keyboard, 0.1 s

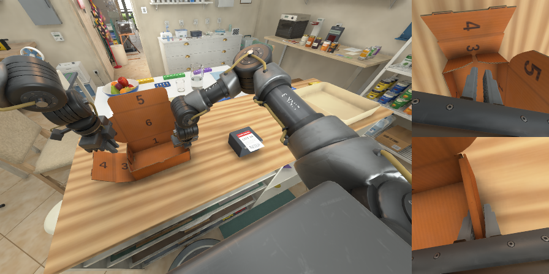R -113 519 457, -20 88 43, 90 0 43, 14. L -345 400 329, 0 98 18, -13 -18 97, 12. Base. Head -24 46. Camera 547, 0 72 70, 100 0 0

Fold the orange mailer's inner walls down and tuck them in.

R> x2 L> a12 r2 s7 i4 e8 x3
